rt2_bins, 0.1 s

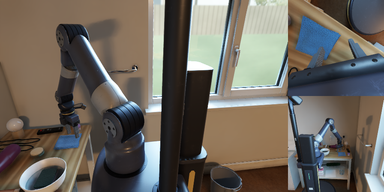R 349 -323 846, -4 3 -100, -75 66 5, 67. Camera 49 490 1378, -11 -92 -37, -99 12 -1

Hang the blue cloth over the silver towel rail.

0 128 128 124 128 128 128 100
